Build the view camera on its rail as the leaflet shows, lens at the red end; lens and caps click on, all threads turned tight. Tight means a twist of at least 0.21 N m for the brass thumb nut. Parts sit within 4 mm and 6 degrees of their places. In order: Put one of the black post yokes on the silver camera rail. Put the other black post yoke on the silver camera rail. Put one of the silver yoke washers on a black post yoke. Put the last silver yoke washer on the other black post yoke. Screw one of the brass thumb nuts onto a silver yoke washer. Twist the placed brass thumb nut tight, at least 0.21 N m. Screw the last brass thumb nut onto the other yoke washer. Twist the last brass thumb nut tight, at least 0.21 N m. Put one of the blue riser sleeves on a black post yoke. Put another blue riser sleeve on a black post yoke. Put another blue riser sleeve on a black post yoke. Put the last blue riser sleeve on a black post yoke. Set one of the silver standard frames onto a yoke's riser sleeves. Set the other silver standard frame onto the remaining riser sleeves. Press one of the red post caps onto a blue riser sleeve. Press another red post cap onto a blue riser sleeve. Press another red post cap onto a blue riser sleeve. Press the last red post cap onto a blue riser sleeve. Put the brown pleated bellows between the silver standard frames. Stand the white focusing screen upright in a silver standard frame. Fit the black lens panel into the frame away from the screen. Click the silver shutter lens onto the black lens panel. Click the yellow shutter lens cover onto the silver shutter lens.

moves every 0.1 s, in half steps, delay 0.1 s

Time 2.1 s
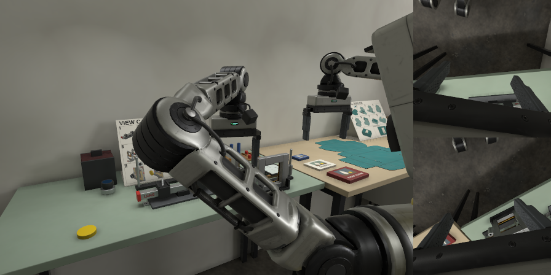C514 R590547425500600500401500489110e648507383 L516557394500600500401500489110e486520331

hold
R500498500 L500498500
R500490500e500490500 L500490500e500490500
R500480500e500478500 L500480500e500480500
R500470500e500468500 L500470500e500470500
R500464500e500462500 L500464500e500462500
R500456500e500458500 L500454500e502456501
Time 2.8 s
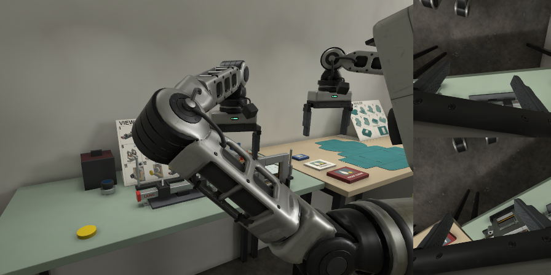C514 R590543425500600500401500489110e648503383 L516553394500600500401500489110e486516331

R500448500e498458499 L500446500e504454500
R500448500e496460500 L500450500e504456501
R500456500e498460499 L500456500e500458500
R500460500e500460500 L500460500e500460500
R500462500e500460500 L500462500e500460500
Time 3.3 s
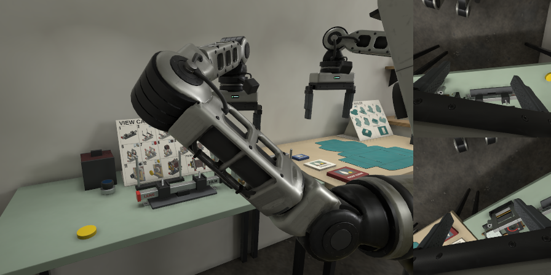C514 R590530425500600500401500489110e647492383 L516540394500600500401500489110e487504331

R500464500e502460501 L500464500e498462499
R500462500e500460500 L500462500e500460500
R500460500e500460500 L500460500e500460500
R500458500e500460500 L500458500e500460500
R500460500e500460500 L500460500e500460500
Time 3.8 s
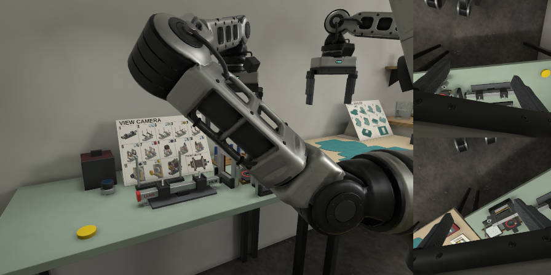C514 R590520425500600500401500489110e647481383 L516529394500600500401500489110e487494331

R500462500e500460500 L500462500e500460500
R500460500e500460500 L500460500e500460500
R500460500e500460500 L500460500e500460500
R500460500e500460500 L500460500e500460500
R500462500e500460500 L500462500e498460499
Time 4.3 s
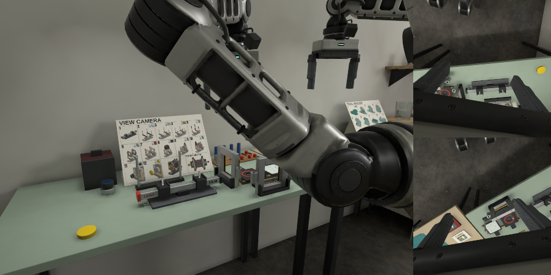C514 R590509425500600500401500489110e647470383 L516518394500600500401500489110e487483331

R500458500e500460500 L500460500e500460500
R500460500e500460500 L500460500e500460500
R500462500e500460500 L500462500e500460500
R500462500e500460500 L500460500e500460500
R500460500e500460500 L500460500e500460500
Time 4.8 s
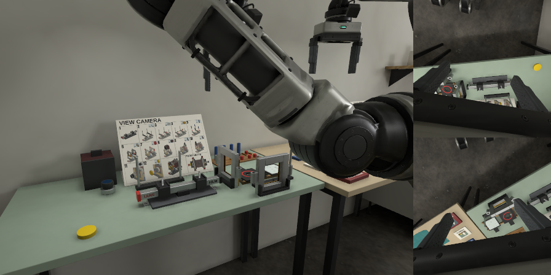C514 R590498425500600500401500489110e647459383 L516508394500600500401500489110e487472331

R500460500e500460500 L500460500e500460500
R500464500e502460501 L500464500e497462501
R500470500e504460501 L500470500e496464500
R500480500e504468501 L500480500e496472500
R500490500 L500490500
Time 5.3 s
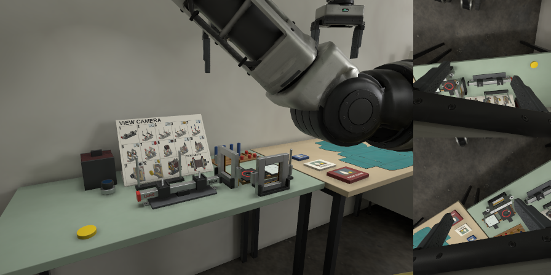C514 R590488424500600500401500489110e647448383 L516498394500600500401500490110e487461331

hold
hold
hold
hold
hold
L500500504502498501500
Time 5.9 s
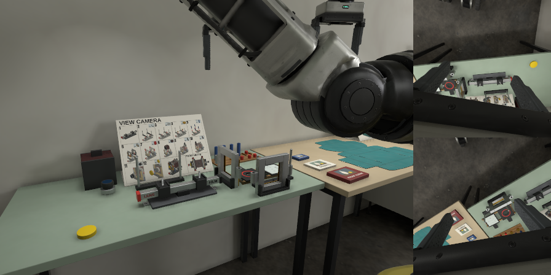C514 R590487424500600500401500489110e648446383 L516496394500600500401500489110e486460331

L503502510506496500500
L504504517509496499500
L506502524513494500500
L508504529516492502500
L511504534520490499500
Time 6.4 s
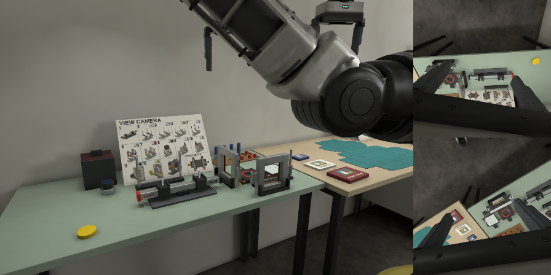C514 R590487424500600500401500489110e648446383 L517497399499600508401501485110e487459331

L511502540524490498500
L512500547527490497500e506492496
L517496551529488496500e508490495
L520494555534488496500e506492496
L523490558536490494500e506494496
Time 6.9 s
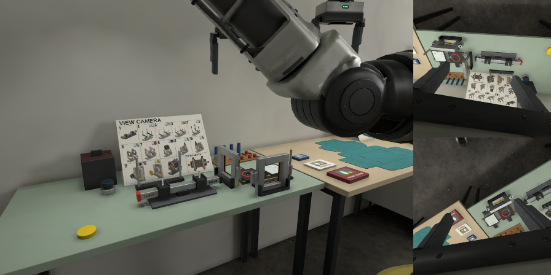C514 R590487424500600500401500489110e648446383 L521497411500595532403508476110e488458330

L527486559538492491500e506494496
L533480559541494488500e506496496
L536472558544496486500e505494493
L536466556545500487500e505496493
L535456556550508491500e503498493
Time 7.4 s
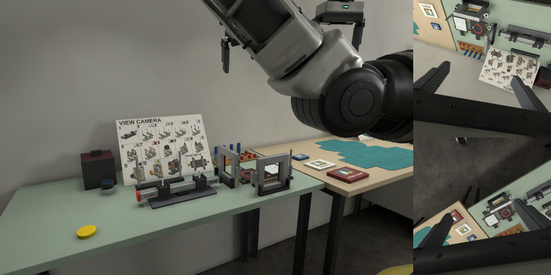C514 R590487424500600500401500489110e648446383 L529492427505577564406526476110e490456329

L532446552555514497500e498502489
L524438543557522508500e497504486
L518438532556528521500e493508485
L517444523552532532500e492508488
L522454517548536542500e494506493
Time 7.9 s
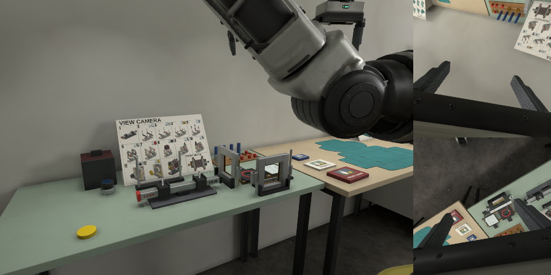C514 R590487424500600500401500489110e648446383 L536477438517538591403523509110e490456327

L526464510546538549500e495504496
L532476501542538554500e497504497
L534490494540540558500e496504499
L537504486537542561500e496506499
L541520477532544563500
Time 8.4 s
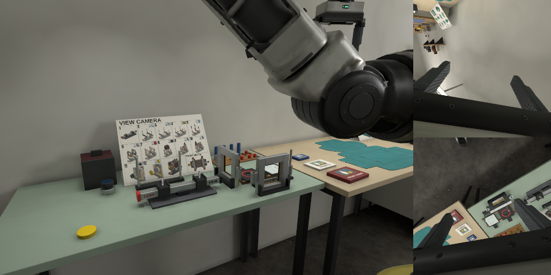C514 R590487424500600500401500489110e648446383 L544471439539515591416466542110e489457326

L541534471530544563500
L539548465525546563500e493506502
L530562460521546563500
L521574456517546562500
L514580452515546561500e498502499
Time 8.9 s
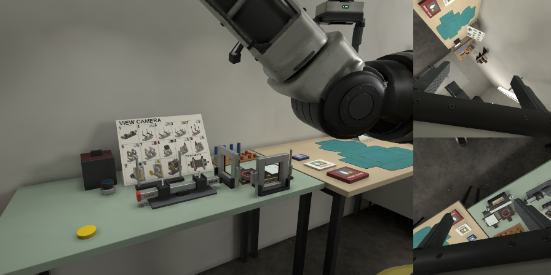C514 R590487424500600500401500489110e648446383 L554483430564526572473419552110e488458326

L503586452512544560500e496504500
L490588452508542559500e497502501
L478588451504540557500e500500500
L469584452500540556500e500500500
L462580454499538553500
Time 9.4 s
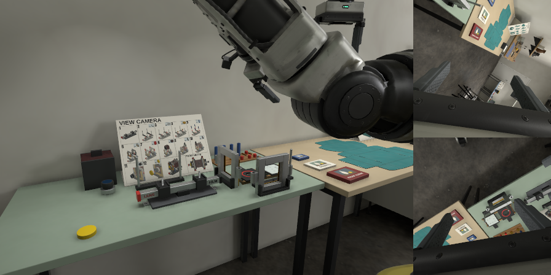C514 R590487424500600500401500489110e648446383 L552506417566557549539418542110e487459325

L455576455499534549500e500500500
L452570458496532545500e496504500
L448560461495528543500e499502502
L446552467493526540500e502500501
L449544470495524537500e502498501
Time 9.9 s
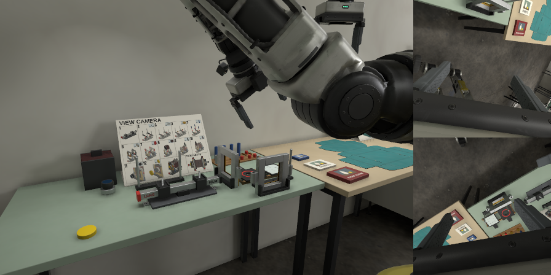C514 R590487425500600500401500489110e648446383 L539525405547583529580446525110e487460325

L450538473494520532500e502498501
L455530477494516528500e499498502
L460524481493514523500e499500502
L467520485495512519500e499500502
L473514488496510516500e502500501
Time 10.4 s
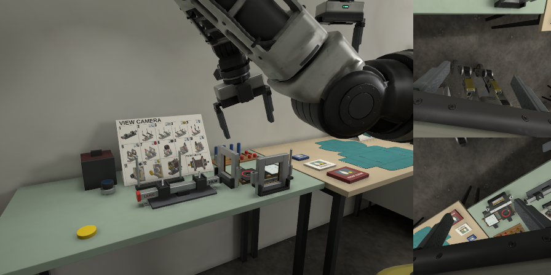C514 R590487424500600500401500489110e648446383 L527534399527594518595470512110e486460325

L482508491498506512500e502500501
L489504496497504507500
L496502499
L498502499500500500500
L500500500
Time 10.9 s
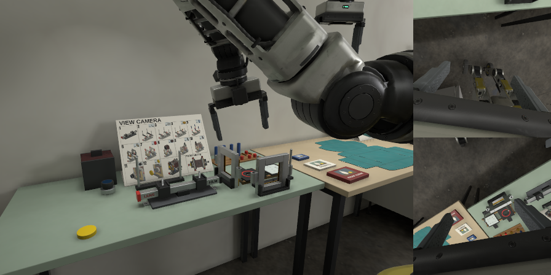C514 R590487425500600500401500489110e648446383 L523536397521597515597478508110e486460326

hold
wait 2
B501500502
B506500508
B514500519
B522501530
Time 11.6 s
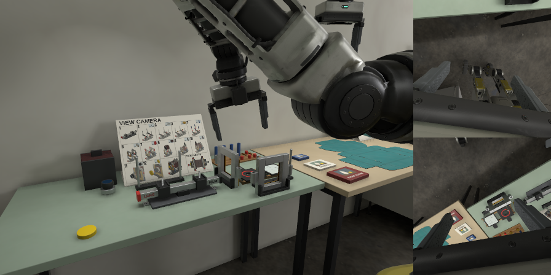C514 R589486425500600500401500488110e647446385 L522536397521597515597478510110e486460325

B530501541
R497500503 L498502499 B537502551
R497500501 L498500499 B543502559
B548503566
B552503572
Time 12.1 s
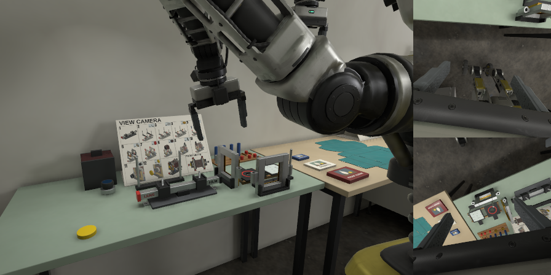C514 R570486439500600500404500472110e633446408 L508536400518597519594478525110e484460323

L498502499 B555504576
B556504578
R496500499 B556504579
B556504578
B554504575
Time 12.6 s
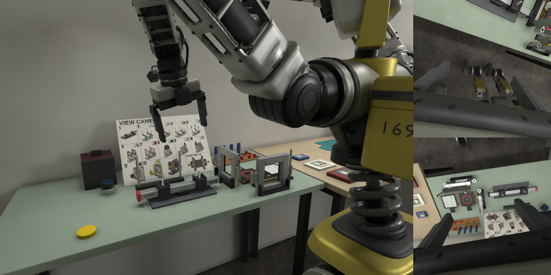C514 R531487455500600500416500446110e601446443 L483536400512597523583477551110e482460319

R500500500 B551504570
B547503565
B541502558
B535501549
R503500499 L502498501 B528501539
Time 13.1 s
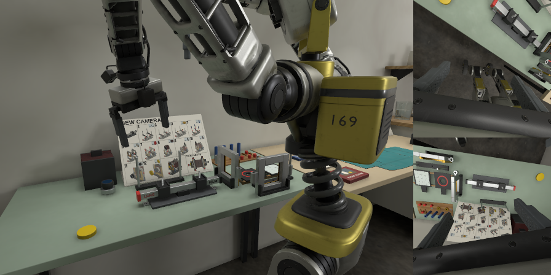C514 R493487459500600500432500427110e564446465 L461536394506597525567477570110e481460315

B520501528
R502500501 B512501517
R504498501 L502500501
hold
hold
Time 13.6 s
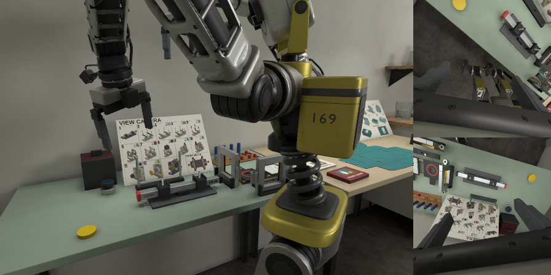C514 R480487458500600500439500421110e549446471 L453536390504597526560477576110e481460314

hold
hold
R521528512491504495460
R544558525483510489460
R559580537475514486460e543516574
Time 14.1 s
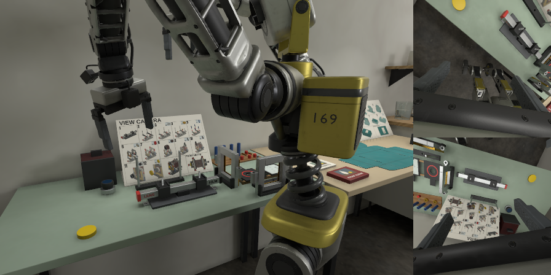C514 R482489458502600498438499421108e551447473 L453536390504597526561477576110e481460314

R564588539472514483460e544524576
R568592536471514481468e540538581
R570590535474514479500e538554587
R569590537475514480500e538564587
R569590539475514480500e538572581
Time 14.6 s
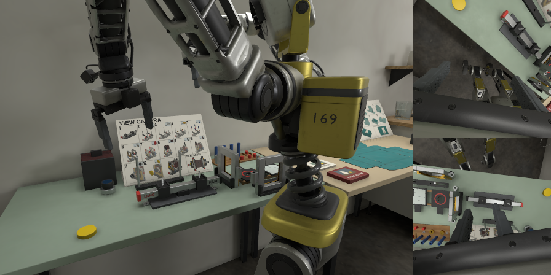C514 R499512468515595473428492431036e562455495 L454536390504597526561477576110e481460314

R569590537476514478500e540584575
R569588537478514479500e544588566
R569588537479512481500e545588556
R568588536479512481500e545584545
R568590536479510481500e544584536
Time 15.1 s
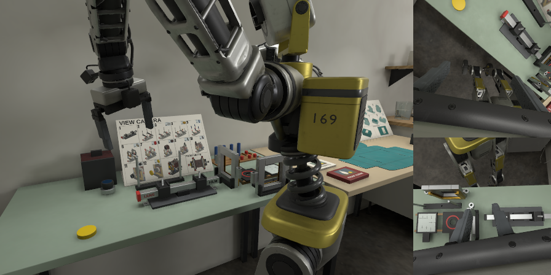C514 R518537478526582450418492443036e574478514 L454536390504597526561477576110e481460314

R568590534481510482500e541578526
R569590532481510482500e544576519
R570590530483510483500
R567592525485508484500
R564588518486506486500e528560504
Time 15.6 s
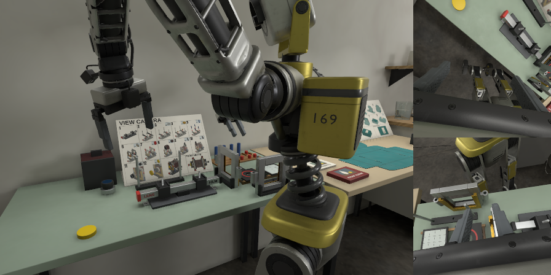C514 R537561487533566433412496453036e586499521 L454536390504597526561477576110e481460314

R553574501489504489500e525548501
R540556485494504493500e515528499
R518530486
hold
R500500500
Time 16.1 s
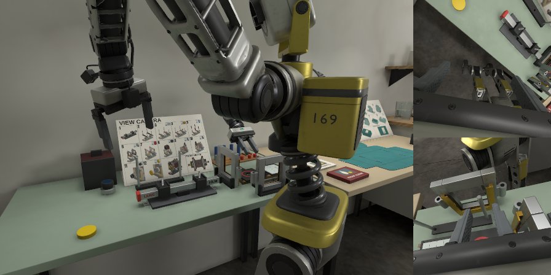C514 R549578487535557426410500457036e591509521 L454536390504597526561477576110e481460314

hold
R501500496
R508510484
R518522470e518520496
R522528465
R520528465
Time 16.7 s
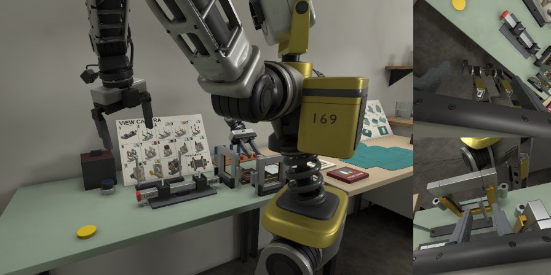C514 R551581483535557426410500457036e593511521 L453536390504597526561477576110e481460314

R515522471
R510514480
R504508491
hold
hold
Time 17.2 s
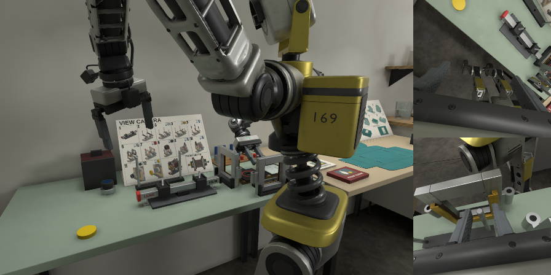C514 R555586477535557426410500457036e594513520 L454536390504597526561477576110e480460314

hold
R500500500500500500464
hold
hold
hold
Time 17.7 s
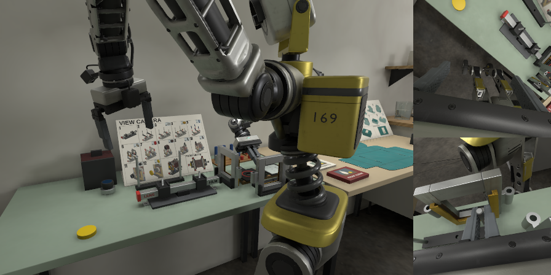C514 R555586477535557426410500457009e594513520 L454536390504597526561477576110e480460314

R500484500
R499458502
R490430509505512498500
R475406521514528492500
R458398531521544491500
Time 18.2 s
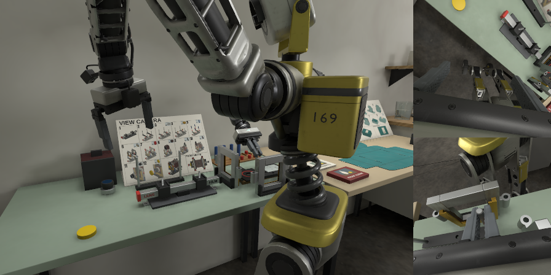C514 R553575478531559426407502463009e599510520 L454536390504597526561477576110e480460314

R441400538523558489500
R424408538522566491500
R409416536519572494500e515476493
R397428530515574499500e503476497
R385440523511574504500e491478501
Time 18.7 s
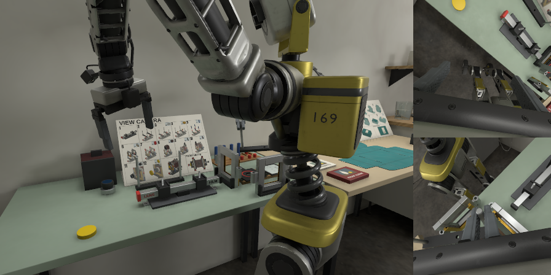C514 R534550488493573432403511522009e609503517 L454536390504597526561477576110e480460314

R374460517505574510500e482480504
R366482509499572515500
R367506501495566519500
R374530495492558521500
R387552494489548519500
